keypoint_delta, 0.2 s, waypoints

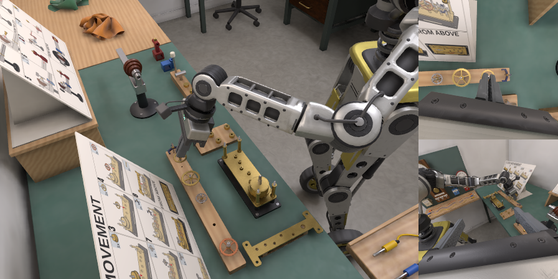R 61 341 943, 9 35 -93, -99 -1 -10, 110. L -106 607 530, -40 91 -8, -20 0 98, 4. Base. Camera 1536, -4 73 68, 100 6 0

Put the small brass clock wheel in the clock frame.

R500500500 L510459497501500496499500505 B501500500
